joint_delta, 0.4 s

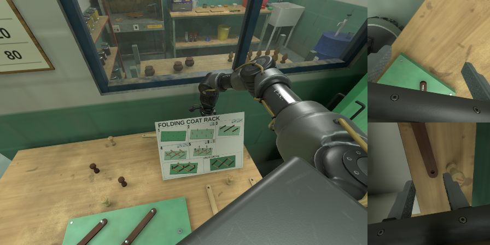R joints 83 40 -123 61 -55 12 -137, 574 -468 98, -1 0 -100, 95 -30 0, 44. L joints 93 74 -122 125 -65 -16 -125, 331 450 162, 0 0 -100, 99 13 0, 110. Torso joints 892. Base. Camera 118 -41 769, 59 -36 -72, -52 -85 0

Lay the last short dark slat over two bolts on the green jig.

R461465485465544507456500 L499501500500501499499500 B500500500
